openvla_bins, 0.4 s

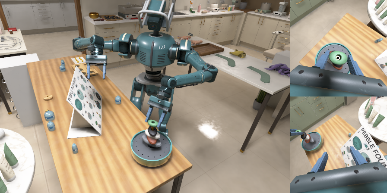R -266 -107 1042, 2 99 -16, -100 1 -9, 70. L 39 126 924, -36 93 -2, -84 -32 43, 57. Base. Camera 820, 5 -84 -55

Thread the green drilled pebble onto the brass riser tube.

128 128 128 128 128 128 162 127 144 139 128 128 128 108 128 128 128
